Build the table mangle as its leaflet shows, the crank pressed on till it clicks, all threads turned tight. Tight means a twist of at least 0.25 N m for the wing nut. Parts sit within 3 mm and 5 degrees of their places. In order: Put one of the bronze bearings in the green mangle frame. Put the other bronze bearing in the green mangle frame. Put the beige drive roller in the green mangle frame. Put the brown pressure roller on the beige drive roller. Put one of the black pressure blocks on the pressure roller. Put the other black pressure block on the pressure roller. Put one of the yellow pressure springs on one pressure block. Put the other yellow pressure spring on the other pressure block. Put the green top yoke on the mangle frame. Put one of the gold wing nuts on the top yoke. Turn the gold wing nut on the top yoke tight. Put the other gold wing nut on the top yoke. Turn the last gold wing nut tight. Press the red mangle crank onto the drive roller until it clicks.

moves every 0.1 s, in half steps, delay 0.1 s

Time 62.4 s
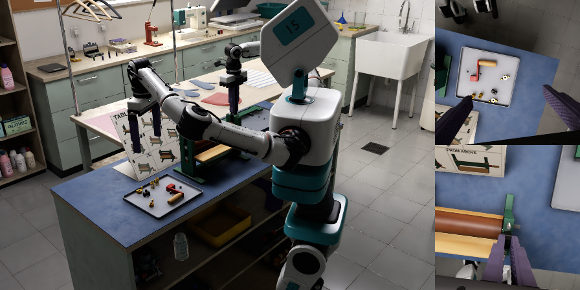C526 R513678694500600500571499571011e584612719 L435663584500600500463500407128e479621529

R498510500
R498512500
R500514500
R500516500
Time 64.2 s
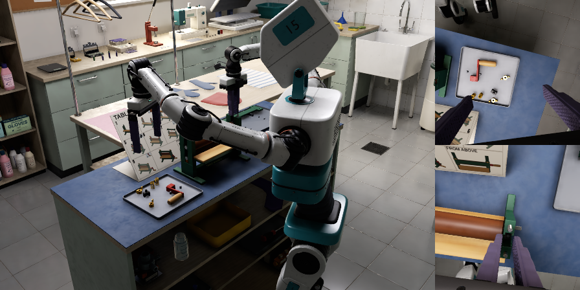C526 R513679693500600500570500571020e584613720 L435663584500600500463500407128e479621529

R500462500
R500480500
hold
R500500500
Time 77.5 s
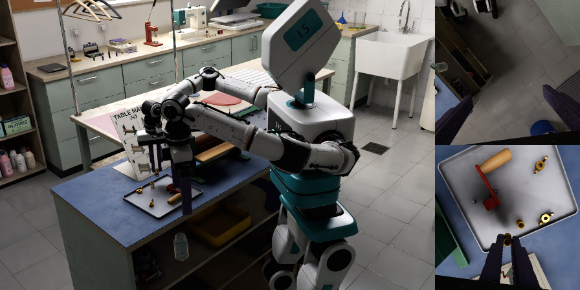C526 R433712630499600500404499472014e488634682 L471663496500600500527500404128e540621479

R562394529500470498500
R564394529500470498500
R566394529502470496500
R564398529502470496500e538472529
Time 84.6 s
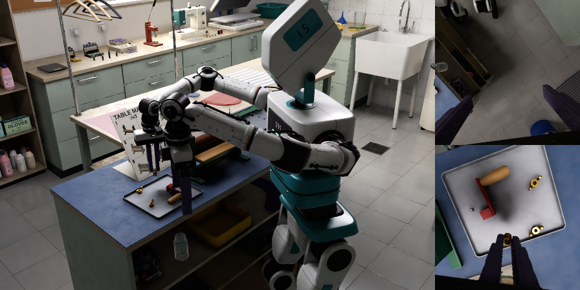C526 R433708621499600500408499461015e486632676 L471663496500600500527500404128e540621479

R579406492500442496500
R579408492502440498500
R579410492502440498500
R575414493500444498500e523466512
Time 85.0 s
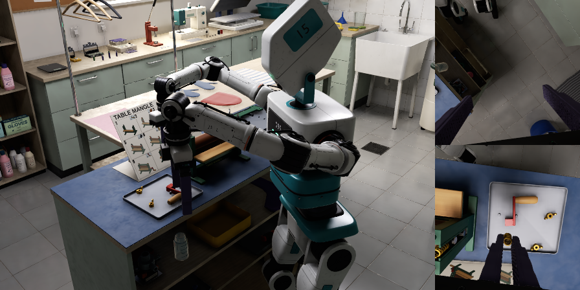C526 R450687620499600500432499426015e492624683 L471663496500600500527500404128e540621479

R559432494500456496500
R540454497500470498500
R520478497500484498500
hold
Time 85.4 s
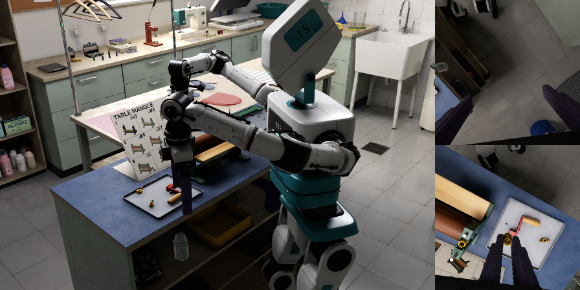C526 R462672618499600500460499408015e496619685 L471663496500600500527500404128e540621479

hold
R500500500
hold
B500500507
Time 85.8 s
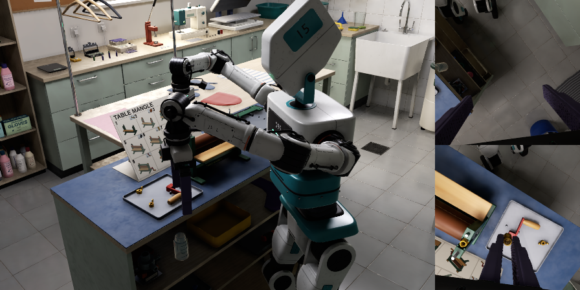C526 R463671618500600500462500407015e496618685 L471663496500600500527500404128e540621479

B500500521
R500500498 B500500536
R500500496502500500500 L502500496 B500500549
R500500496 B500500559
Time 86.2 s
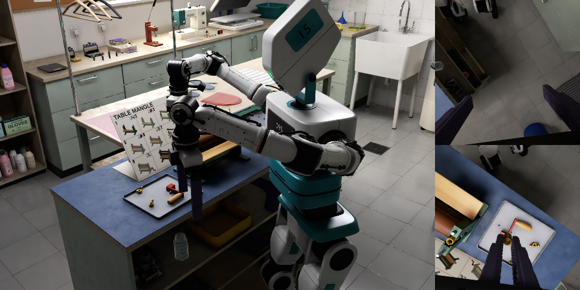C526 R462671609500600499469500405015e491618680 L479663487500600500534500406128e547621477

L502500498 B500500567
R500500498 B500500571
B500500572
B500500570
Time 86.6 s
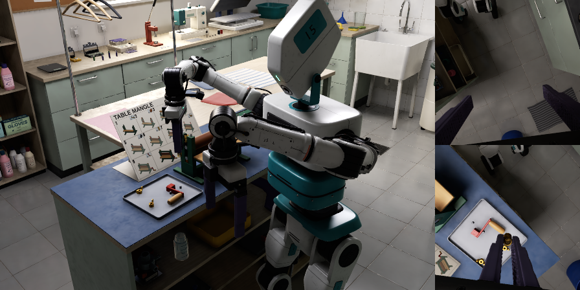C526 R461672583500600500489500401015e475618659 L503663468500600500553500415128e570621472

B500500564
B500500555
B500500543
R498500502498500500500 B500500530
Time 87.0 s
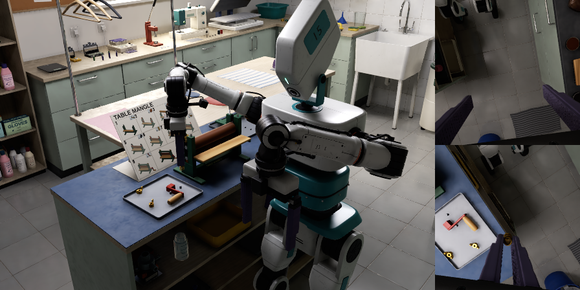C526 R465671561500600500508500400015e465618637 L527663455499600500568500426128e594621471

L498500502 B500500516
R498500504 L496500502 B495500504
R500500504 B484500499
B469500499
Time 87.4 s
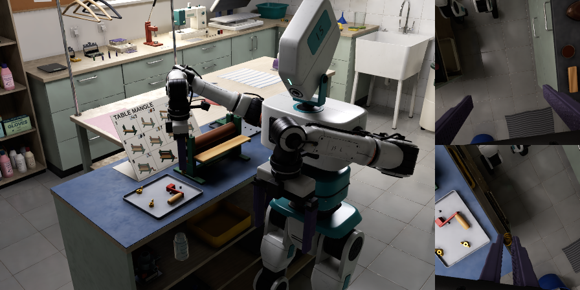C526 R467672557500600500512500401015e463618631 L533663454500600500570500429128e602621473

B456500500
B447500500
B443500501
B443500501
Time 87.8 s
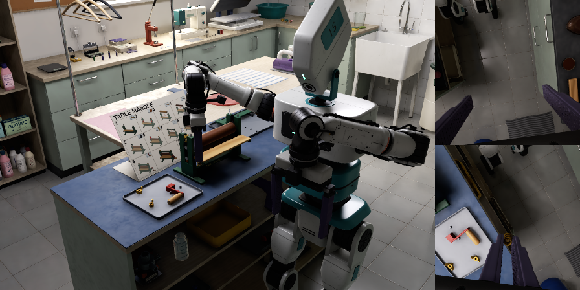C526 R481671572500600500512500401015e475618643 L548663468500600500570500429128e613621485

B449500500
B460500500
B474500500
B489500499
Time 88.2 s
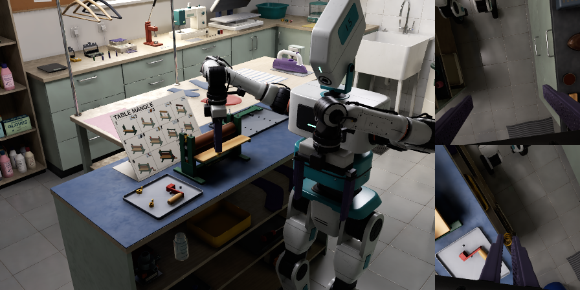C526 R497671586500600499512499401015e491618659 L563663483499600500571500429128e630621501

B499500495
B502500487
B501500476
L500498504 B500500466
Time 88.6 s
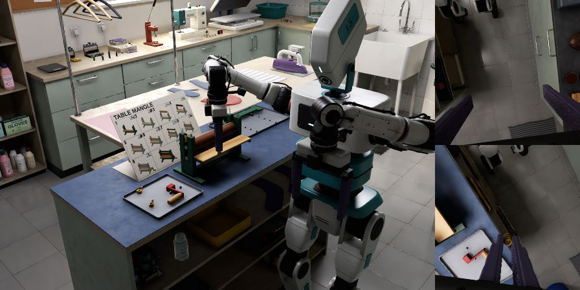C526 R496672590500600500509500400015e494618663 L559663484500600500569500427128e630621502

L498498504 B499500456
R498500502 B499500448
B499500440
L500500502 B500500434
